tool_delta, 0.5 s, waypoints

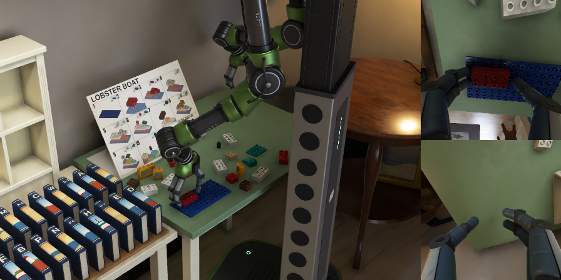R 120 1091 2244, 0 100 0, -85 0 -53, 42, tips 0 -30 146, 12 29 147, -12 29 147. L -66 1196 1653, 0 100 -2, 68 1 73, 75, tips 0 46 145, 12 -46 147, -12 -45 147. Base. Camera 1967, 0 51 86, 100 -1 0

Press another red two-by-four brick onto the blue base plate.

R500500500500500500501t500500499i500500501m500500501 L515493483490497503502t500501500i500500500m500500500 B500500500
